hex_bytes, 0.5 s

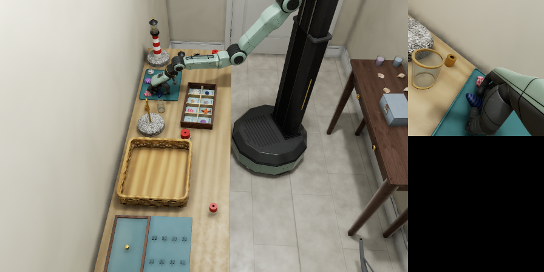R -277 1518 1525, -1 100 0, -100 -1 4, 22, tips 22 27 128, 23 84 130, 8 52 90, -13 48 80. Base. Camera 1522, 0 79 62, 100 0 0

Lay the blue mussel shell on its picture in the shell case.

8057F97F7800800800E308018437FF80F7897FA800800800800800800800800800
